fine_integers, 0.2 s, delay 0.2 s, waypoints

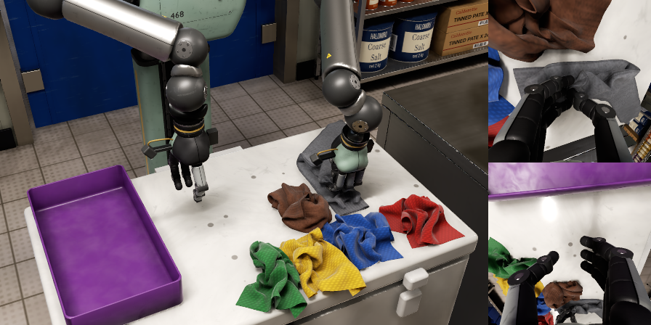R 588 -201 972, -1 0 -100, -100 1 1, 34, tips 0 -26 145, 23 25 147, 0 25 147, -23 25 147. L 615 147 888, -28 2 -96, -95 11 28, 0, tips 0 4 144, 23 -2 145, 0 -13 148, -23 -2 145. Base. Camera 1524 -527 1780, -72 34 -60, 43 90 0
58773,-20138,97167,22114,-22236,-105,3374,0,-2635,14504,2303,2519,14694,0,2509,14659,-2303,2479,14668,61470,14667,88755,19469,-21867,-3004,0,0,440,14381,2303,-223,14487,0,-1284,14830,-2303,-209,14472,0,0,0

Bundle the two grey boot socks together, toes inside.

58792,-20172,97151,22075,-22258,26,3400,0,-2568,14495,2303,2533,14690,0,2521,14654,-2303,2328,14651,62427,14555,88805,19529,-21969,-2844,0,0,-248,14032,2303,-191,14481,0,-137,14414,-2303,-276,14475,-51,14,1
